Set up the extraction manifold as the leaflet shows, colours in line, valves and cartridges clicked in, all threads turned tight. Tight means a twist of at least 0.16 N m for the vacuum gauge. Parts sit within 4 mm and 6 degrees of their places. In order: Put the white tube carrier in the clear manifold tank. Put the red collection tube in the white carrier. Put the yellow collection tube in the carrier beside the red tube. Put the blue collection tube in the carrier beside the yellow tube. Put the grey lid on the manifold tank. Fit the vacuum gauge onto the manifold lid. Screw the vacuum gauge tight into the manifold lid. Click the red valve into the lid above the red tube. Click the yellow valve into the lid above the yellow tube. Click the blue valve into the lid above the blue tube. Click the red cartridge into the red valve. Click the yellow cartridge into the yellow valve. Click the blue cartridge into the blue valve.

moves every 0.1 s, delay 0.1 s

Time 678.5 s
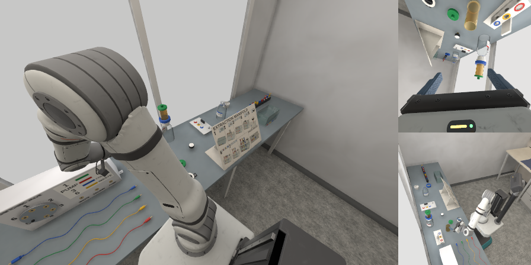C542 R430613357547550573411525539110e467520292 E449543

hold
R500501501500501501500
R499503503500503503460
R498506505500507506460
R497509508500511510460
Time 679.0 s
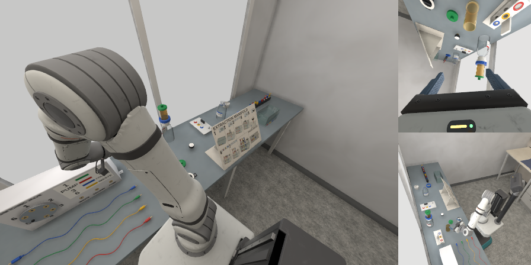C542 R429615358548552571413521544093e465520294 E449543

R497511509500513512468
R497511510501514513500
R496511510501514513500
R495511510500514513500
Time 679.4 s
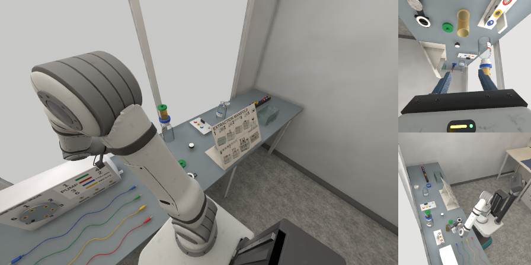C542 R428620362551560561421505561061e462522298 E449543

R496511510500514512500
R496512510501514512500
R495512510501513513500
R495511510500513513500
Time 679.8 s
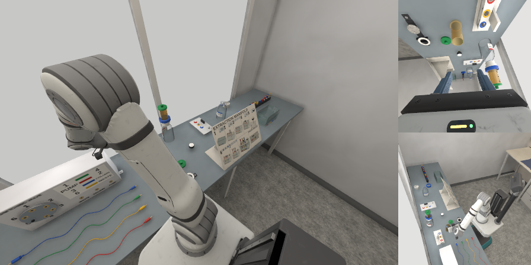C542 R426625367551569551435491576061e459524302 E449543

R495511509500514513500
R495511510500514513500
R495512510500513512500
R495511510501514513500
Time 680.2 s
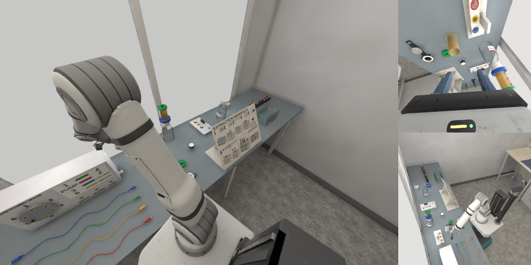C542 R424630371547578541455481587061e458526307 E449543

R494511510501514513500
R494511510500513513500
R494511510500513513500
R494511510501514512500
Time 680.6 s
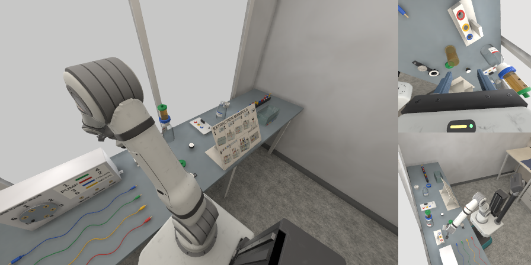C542 R421635375539586533478474594061e458527311 E449543

R494511510501514512500
R494511510500514513500
R495511511500514513500
R494511511501513513500
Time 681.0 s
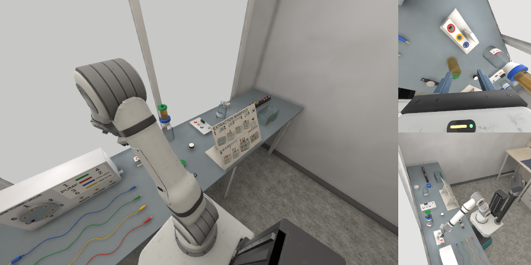C542 R418639380529592526504471596061e458528316 E449543

R493510511501513513500
R493510510500514513500
R494510511500514513500
R493511511501513513500
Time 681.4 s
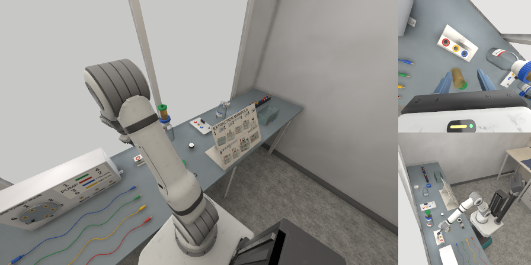C542 R415644384516596523529474592061e459530319 E449543

R493510511501513513500
R493510511500514513500
R494510512500514513500
R493510512501514512500
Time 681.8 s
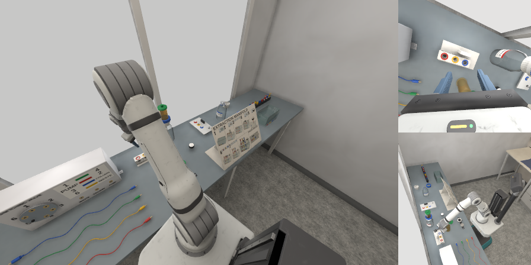C542 R412649389502598522551481584061e460531323 E449543

R493510511501514512500
R493510511500514513500
R494510512500513513500
R494510512501513512500
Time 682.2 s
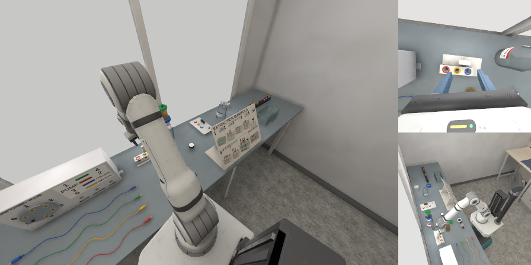C542 R409653394489597523570491571061e460533327 E449543

R494510510501511510500
R496511507500508508500
R498512504500505505500
R499513501
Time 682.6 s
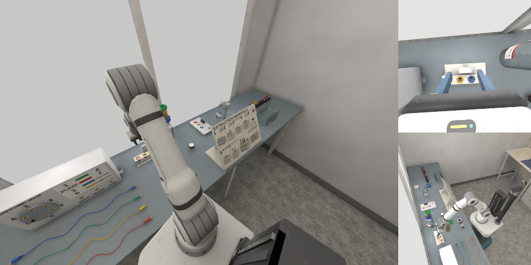C542 R408658398481595526579499561061e459535331 E449543

R499510500
hold
R500501500500500501500
hold
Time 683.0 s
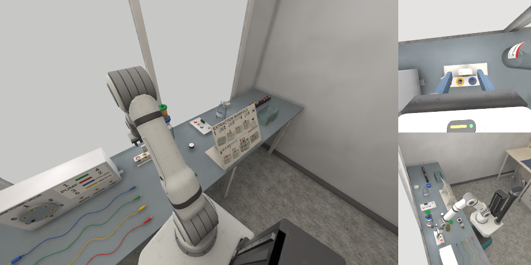C542 R408660398480595526580500561061e458536332 E449543

hold
hold
R500506501
R500513501
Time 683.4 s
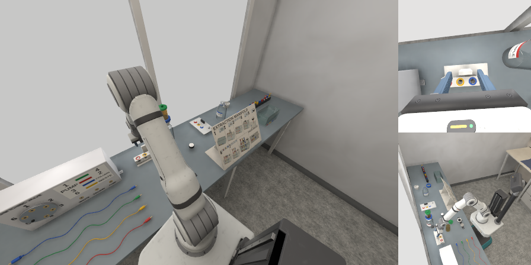C542 R407661398480595526580500561061e458537332 E449543

R499521501500501499500
R499524501
R500521501
R500514500
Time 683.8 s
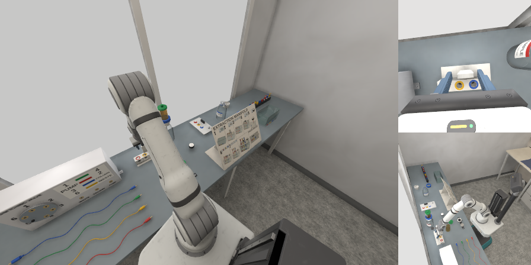C542 R407671398481595526580499560061e455542337 E449543

R500507500
hold
hold
R501500500501500500460
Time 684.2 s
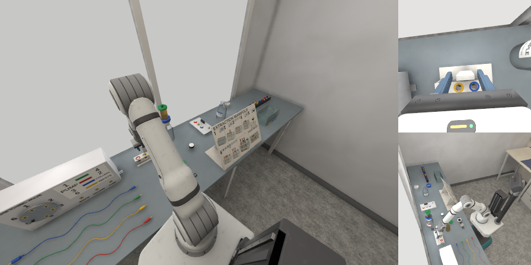C542 R407673398481595526580499560061e454543337 E449543

R500500499501500500460
R500500499500500500460
R500499500500500500460
R500499500500500500460
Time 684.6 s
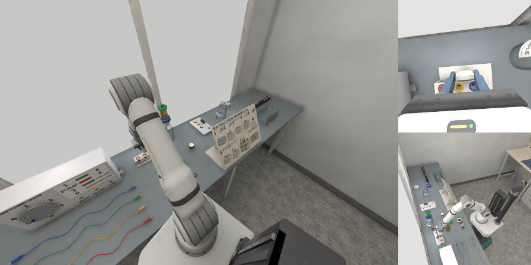C542 R407672398481595527580499560040e454543337 E449543

R500500500500500500490
R500500500500500500490
R501500500500500500490
hold
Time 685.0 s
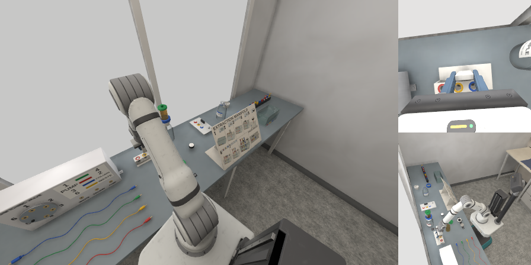C542 R407673398481595526580500560040e454543337 E449543

hold
hold
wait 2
R500491500
R499482499
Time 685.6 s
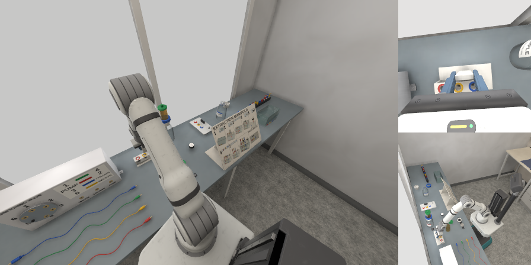C543 R408672398481595526580499560040e454542337 E449543

R497470495500498500500
R496461489500496500500
R494454484500495500500
R492452481500494500500
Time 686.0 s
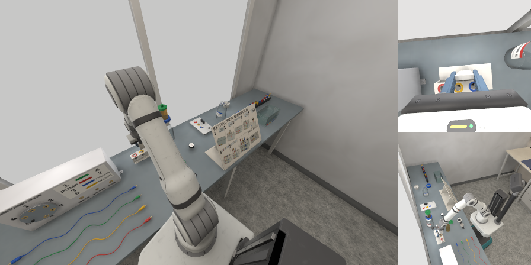C542 R406656394480594526577499564040e459534328 E449543

R492451480500493500500
R491451479500492500500
R491451477500492500500
R490453475499491500500
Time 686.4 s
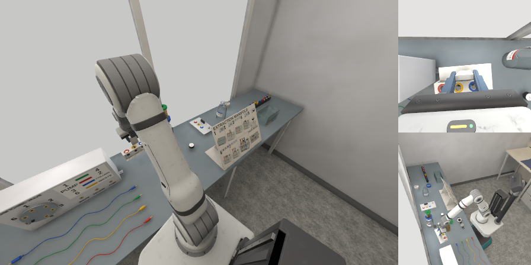C542 R402636385477594524570499572040e466525315 E449543

R488458471499489500500
R485463466500487500500
R482470460500485500500
R480476455500484500500
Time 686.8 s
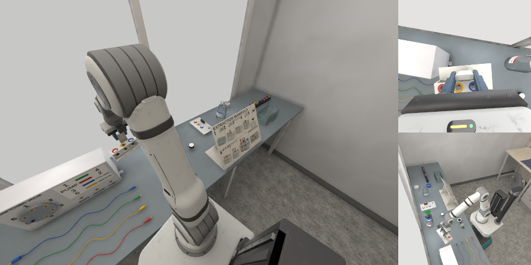C542 R395620371473595519555499584040e472520304 E449543

R479480453500483500500
R479482453499483500500
R480483452499483500500
R480482452500483500500
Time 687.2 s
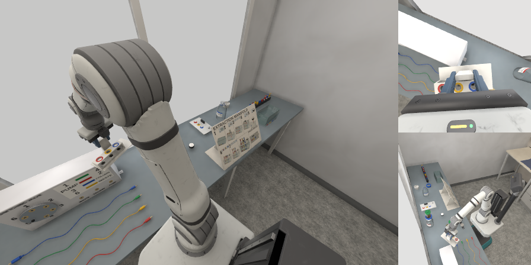C542 R387612351470595511533499595040e476518297 E449543

R480482452500483500500
R480482452499482500500
R480483453499482500500
R479482453500483501500
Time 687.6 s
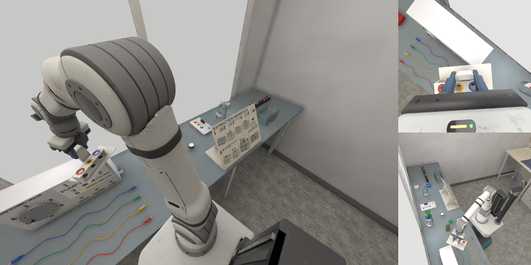C542 R378604330468595503507499600040e477517291 E449543

R480482452500483501500
R480482453499483500500
R481484456499484500500
R483485461500485500500
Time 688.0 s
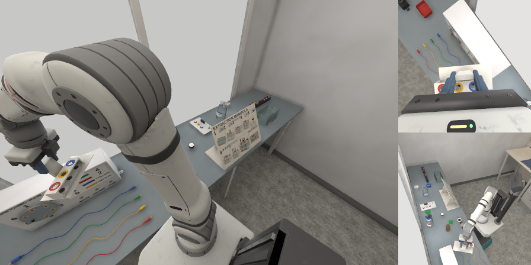C542 R370597311468595495483499598040e476517288 E449543

R488488471500489500500
R493493482499494500500
R497497492499497500500
hold
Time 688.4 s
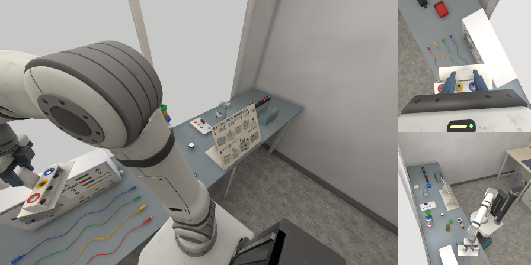C542 R366594302469595491472500596040e474517287 E449543

hold
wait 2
B500500497
B499500492
B498500483
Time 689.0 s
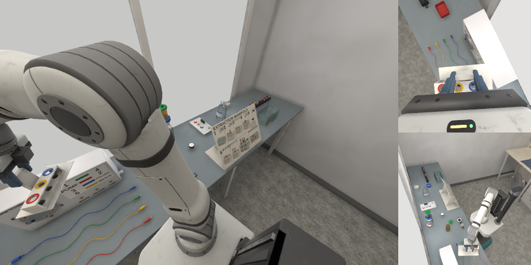C542 R366594302469595491471500596040e474517287 E449543

B497500473
R501499501 B497500464
B496500456
R500500501 B495500448
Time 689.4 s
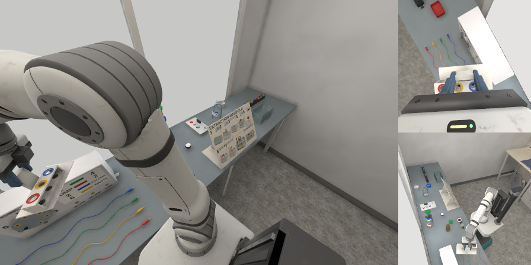C543 R366594302469595491471500596040e474517287 E449543

B494499440
B494499433
R500500502 B493498424
B492498417
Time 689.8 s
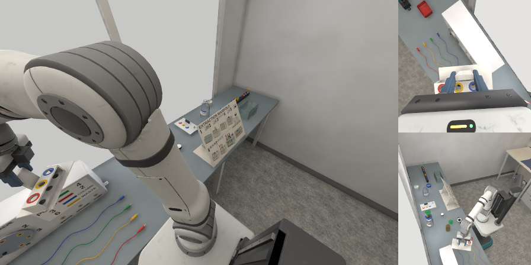C543 R366594302469595491471500596040e474517287 E449543

B492498409
R501499500500501500500 B492497401
B491497393
R500500501 B490497386
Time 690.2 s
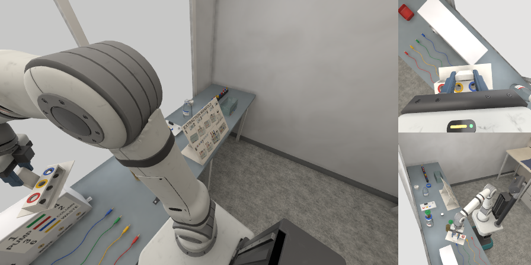C543 R366594302469595491472500596040e474517287 E449543

B491495380
B491494376
B488496371
R501498496 B489494369
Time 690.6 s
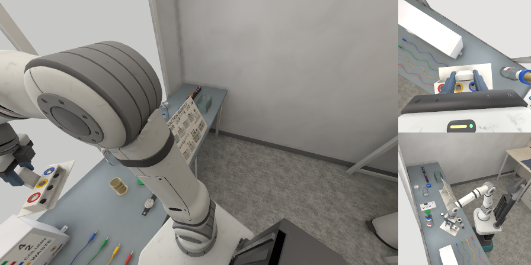C542 R366594303469595491472500596040e474517288 E449543

B491490370
B489493363
B489493359
B492488366
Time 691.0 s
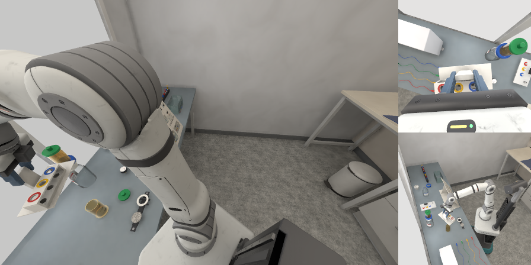C542 R366593303469595492472499596040e474517290 E449543

B492489367
B489492367
B491487374
B491484380
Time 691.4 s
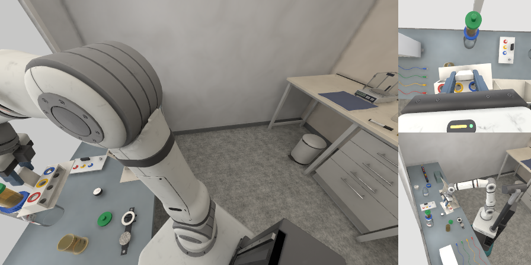C542 R366593303468595492472499596040e474517289 E449543

B488487375
B489484375
B492480385
B489483389
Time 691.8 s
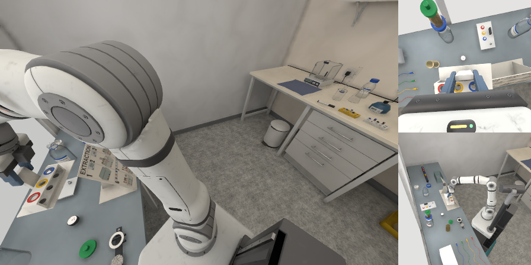C543 R366594302469594491472500596040e474518285 E449543

B489482389
B491477405
B490478410
R500499496 B490478409
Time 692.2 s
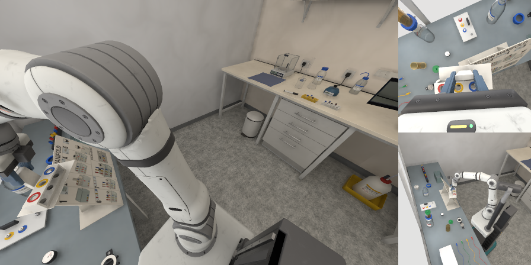C543 R366594303469595491472500596040e474518287 E449543

B492474421
B491475431
R500500497 B491475434
R501499496 B492473442
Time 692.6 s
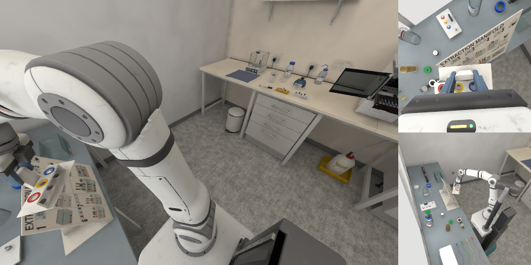C542 R366594303468595491472500596040e474517289 E449543

B493473451
B493473457
R500499498 B495472466
hold
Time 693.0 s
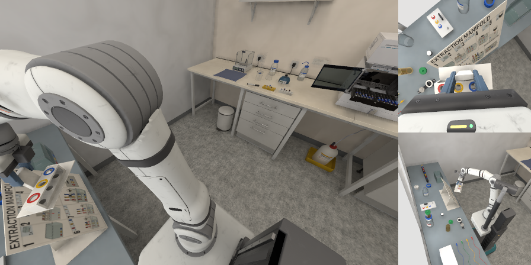C542 R366594302469595491472500596040e474517288 E449543

B499471482
R500499498 B503471487
R500500500500499500500 B509471493
R499500501 B514471503
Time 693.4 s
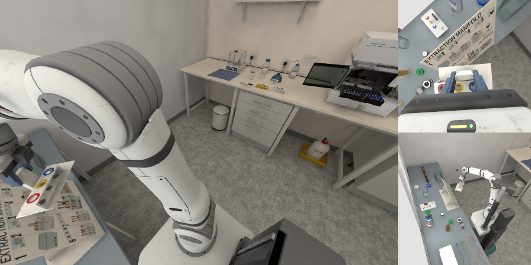C542 R366594302468594491472500596040e474517288 E449543

R499500499 B519472512
B523472517
B527473518
B531473518
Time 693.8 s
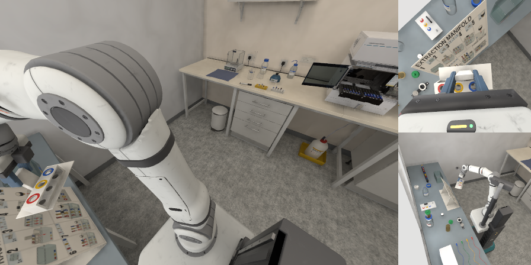C542 R366594302468594491471500596040e474517288 E449543

B535473518
B539474518
B542475518
B545475518
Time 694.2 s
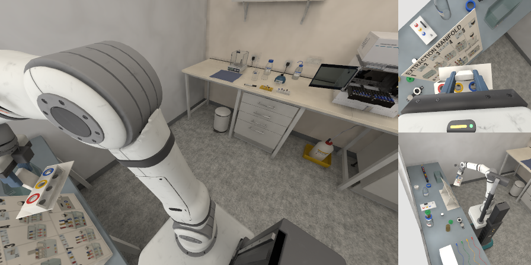C542 R366594302469594491471500596040e474517287 E449543

B548476518
B551476518
B552477517
B554478517
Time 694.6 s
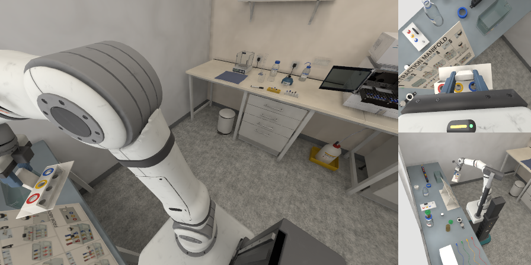C543 R366594302469595491471500596040e474517287 E449543

B555479518
B556479518
B556480518
B557481518
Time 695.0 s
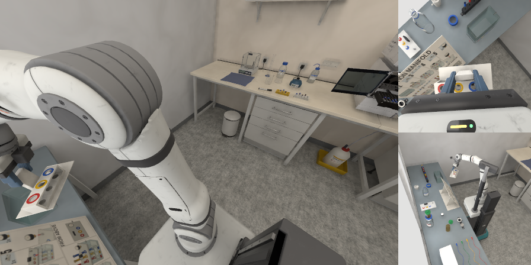C542 R366594302469595491471500596040e474517287 E449543

B557482518
B556482518
B554483518
B553484518
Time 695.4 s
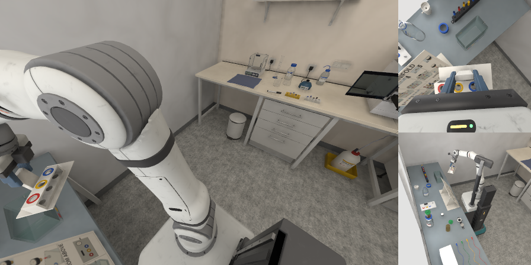C543 R366594302469595491471500596040e474517287 E449543

B551484518
B549485518
R500499499 B547486518
B545486519
